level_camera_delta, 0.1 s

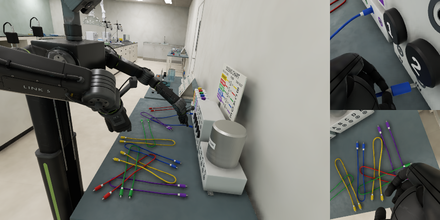R -113 265 508, -19 32 93, 41 88 -22, 11, tips 14 23 91, 15 56 92, 5 37 62, -8 34 55, -18 33 50. L 213 589 1054, 37 88 -28, -7 -27 -96, 0, tips 15 -32 90, 16 -45 92, 5 -37 53, -9 -36 47, -18 -35 43. Base. Camera 628, 4 41 91, 100 -9 0

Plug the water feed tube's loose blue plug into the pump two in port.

R500500500500500500500t500500500i500499500m500500500r499500500l500500501 L501501500499498492500t502488494i503511493r500501500l500500500 B500500500
